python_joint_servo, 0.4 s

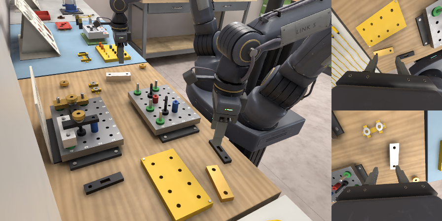R joints -19 20 -39 101 -8 58 -1, 426 -335 123, 0 1 -100, -21 -98 -1, 50. L joints 31 8 33 107 -26 70 -22, 388 279 173, 0 0 -100, -56 -83 0, 50. Torso joints 529. Base. Camera 733 600 540, -42 -70 -57, -88 46 8
right.servo_j([-0.338, 0.342, -0.680, 1.755, -0.135, 1.016, -0.023])
right.gripper.move(0.050)
left.servo_j([0.533, 0.140, 0.573, 1.860, -0.461, 1.214, -0.387])
left.gripper.move(0.050)
torso.move(0.529)
base.move(0.000, 0.000, 0.000)

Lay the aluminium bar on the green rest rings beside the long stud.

right.servo_j([-0.193, 0.436, -0.671, 1.758, -0.069, 0.894, -0.108])
